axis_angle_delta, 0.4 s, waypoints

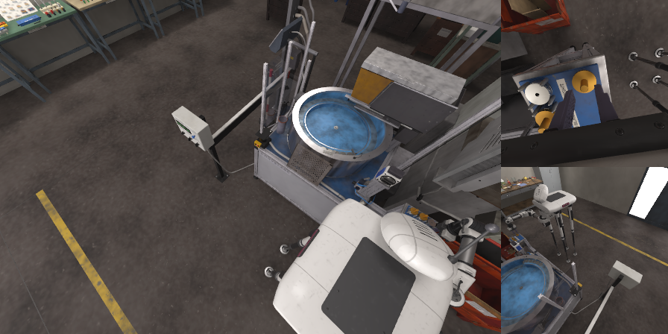R 630 -347 89, -1 -1 -100, -100 -4 1, 32. Base. Camera -214 325 1235, 34 33 -88, 68 -73 -1

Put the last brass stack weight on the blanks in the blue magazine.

position: 0.0 -0.1 -3.5; rotation: 0.09 -0.99 -0.13 0.1
base: 0.0 0.0 0.0
